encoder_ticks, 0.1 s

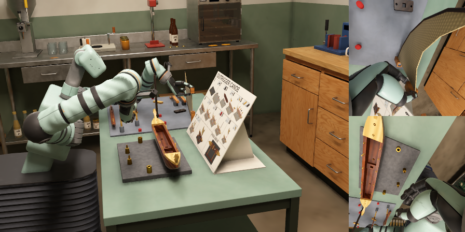R joints 100 130 -56 96 -67 134 -93, 403 -386 232, 31 93 -20, -43 -5 -90, 20, tips 13 23 105, 20 55 105, 5 56 105. L joints 99 40 -30 100 86 -112 -108, 703 40 165, 90 -43 -6, 5 -4 100, 6, tips 13 -26 104, 13 -51 105, 5 -37 53. Torso joints 46. Base. Camera 321 -1630 626, 17 93 -32, 98 -19 -5
3185,3532,1415,3139,1283,3571,986,20,13,23,105,20,55,105,5,56,105,3173,2498,1704,3181,3022,771,820,6,13,-26,104,13,-51,105,5,-37,53,46,0,0,2048

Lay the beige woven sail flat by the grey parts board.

3185,3531,1416,3138,1282,3572,986,20,13,23,105,20,55,105,5,56,105,3174,2497,1704,3180,3022,771,819,7,14,-26,103,14,-52,105,5,-37,53,45,0,0,2048
